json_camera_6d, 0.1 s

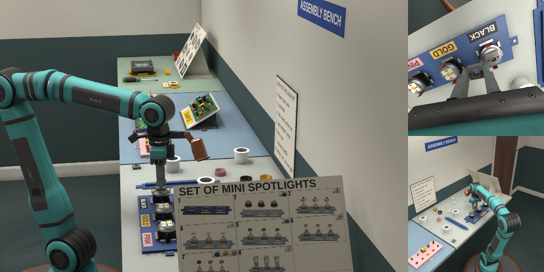R -134 136 1910, 1 94 34, 4 -34 94, 29. Base. Camera 858, -1 -95 -33
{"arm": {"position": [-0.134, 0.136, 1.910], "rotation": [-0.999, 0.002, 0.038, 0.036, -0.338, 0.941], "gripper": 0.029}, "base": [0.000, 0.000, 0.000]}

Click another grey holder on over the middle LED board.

{"arm": {"position": [-0.124, 0.164, 1.855], "rotation": [-0.994, 0.048, -0.102, -0.112, -0.326, 0.939], "gripper": 0.021}, "base": [0.000, 0.000, 0.000]}
